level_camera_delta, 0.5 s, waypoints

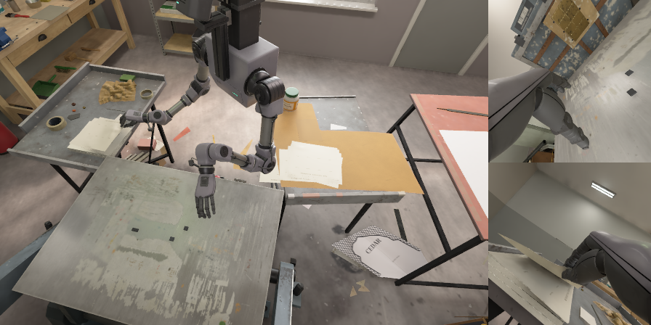R -712 1089 1106, -79 62 -6, -62 -79 -4, 0, tips 15 38 125, 21 50 126, 5 50 127, -11 47 122, -28 49 109. L -154 972 520, 18 95 -27, 23 23 95, 96, tips 15 12 123, 26 -105 124, 5 -106 125, -16 -106 122, -40 -102 103. Base. Camera 1972, 0 80 61, 100 0 0

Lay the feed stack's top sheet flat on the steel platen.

R423322484500503502500t502518493i499491497m500494497r500501500l500500500 L500500500 B500500500
